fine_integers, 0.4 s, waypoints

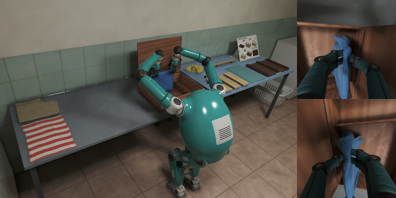R 553 -78 211, 23 0 -97, -97 -1 -23, 5, tips 0 -12 145, 12 11 145, -12 10 145. L 549 121 209, 22 1 -98, 98 1 22, 4, tips 0 11 144, 12 -9 146, -12 -10 145. Base. Camera -902 1170 1153, 68 -48 -55, -53 -84 8
55297,-7793,21128,-21056,20917,-2472,477,0,-1156,14490,1151,1086,14509,-1152,977,14529,54948,12062,20922,20928,21262,2448,363,0,1145,14430,1152,-903,14597,-1151,-954,14550,0,0,0

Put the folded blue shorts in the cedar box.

49550,-9088,17795,-21525,21371,-1643,0,0,1377,13075,1151,-643,13736,-1152,-925,13681,49102,10769,17660,21376,21723,1489,0,0,-1337,13016,1151,1008,13674,-1152,929,13645,1,16,0
